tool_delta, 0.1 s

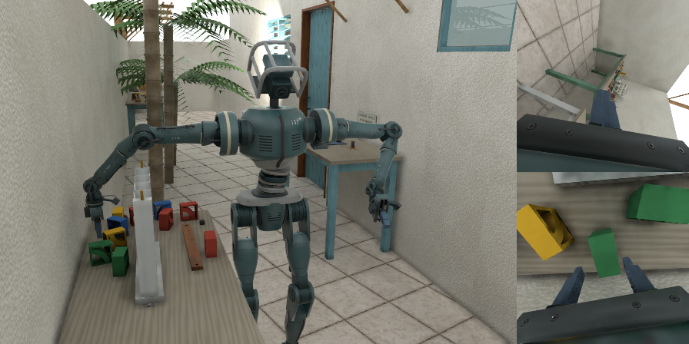R -671 724 1634, 0 100 2, 42 2 -91, 64. L 496 634 1503, 0 34 -94, 0 -94 -34, 0. Base. Camera 865, 0 27 96, 100 0 0

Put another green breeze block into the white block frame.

R499501508500500500500 L500500500 B500500500
